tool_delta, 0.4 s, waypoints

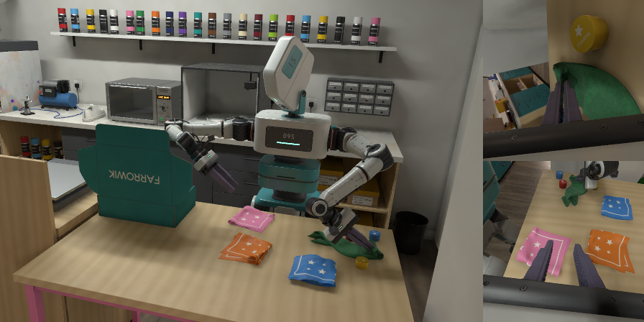R -13 583 1425, 74 65 -19, -26 1 -97, 41. L 489 718 1235, 81 59 3, -59 81 -3, 4. Base. Camera 747, 1 32 95, 100 -4 0

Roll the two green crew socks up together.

R500500500 L500499499499500501512 B500500500
